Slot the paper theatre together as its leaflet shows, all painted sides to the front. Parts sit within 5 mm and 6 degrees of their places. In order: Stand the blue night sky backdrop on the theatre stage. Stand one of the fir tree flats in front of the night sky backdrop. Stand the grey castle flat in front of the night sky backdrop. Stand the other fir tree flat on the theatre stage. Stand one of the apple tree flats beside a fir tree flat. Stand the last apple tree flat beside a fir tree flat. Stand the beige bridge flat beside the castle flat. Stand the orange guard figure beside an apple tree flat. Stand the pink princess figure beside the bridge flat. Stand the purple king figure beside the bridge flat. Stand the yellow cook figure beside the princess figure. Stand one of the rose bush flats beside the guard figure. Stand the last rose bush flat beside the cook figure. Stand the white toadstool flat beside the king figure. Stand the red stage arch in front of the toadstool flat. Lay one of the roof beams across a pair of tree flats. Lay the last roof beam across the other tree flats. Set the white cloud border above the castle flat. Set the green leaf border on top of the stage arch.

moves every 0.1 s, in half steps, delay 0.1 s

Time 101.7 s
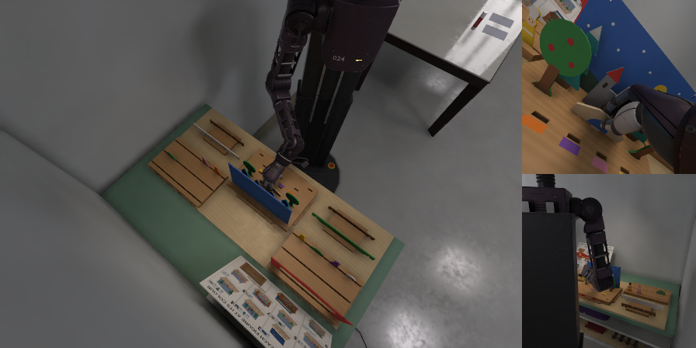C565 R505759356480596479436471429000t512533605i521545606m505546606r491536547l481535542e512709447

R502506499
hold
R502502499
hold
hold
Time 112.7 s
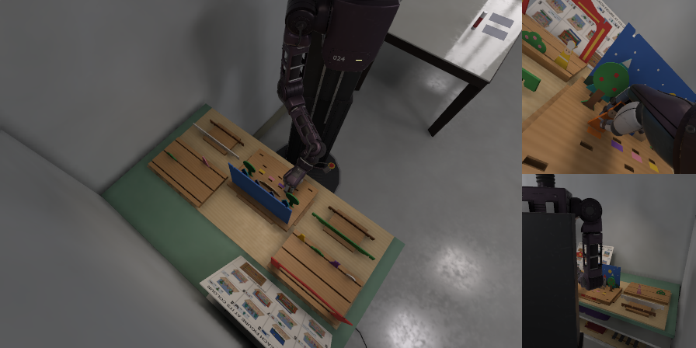C565 R525759351483595475432471432000t512533604i520545606m505547605r492536547l482535543e524710440

Rt500496500i500504500m500504500
R504496502t500495500i500509500m500506500r500500501l500500501
R504492502t501495500i500507500m500504500r500498503l501498502
R503474501t501498500i500503500r500499505l500499504
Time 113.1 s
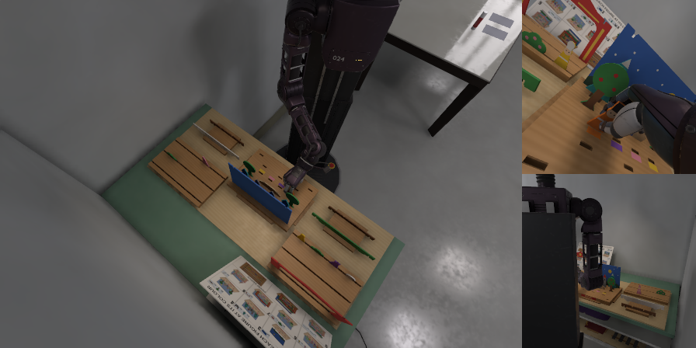C565 R526758351483595475432471432010t512528605i520551606m505551605r492535548l482535543e524710440

R502454499r500499503l500499503
R500432500r500500502
R495418503r500500502l500500501
R473418513503500501500l500500501e476500514
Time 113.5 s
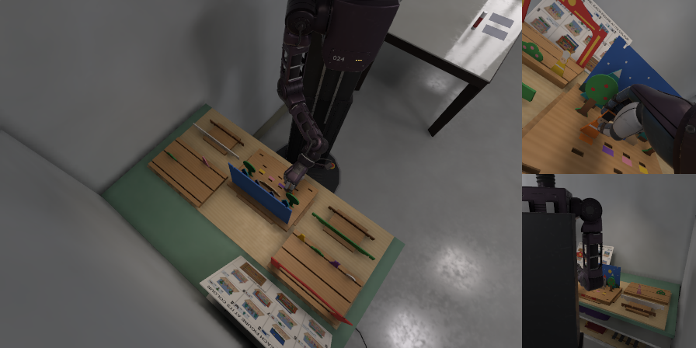C565 R526748351483595475432471432012t513527604i520552606m505552605r492534552l482533547e524710442

R448432525506500499500t500498500i500502500m501502500l500500501e455496521
R420456538507498496500r500500503l501500503e435492535
R404474545507496496500t500498500e439488551
R397484549507496496500l500500501e461486561
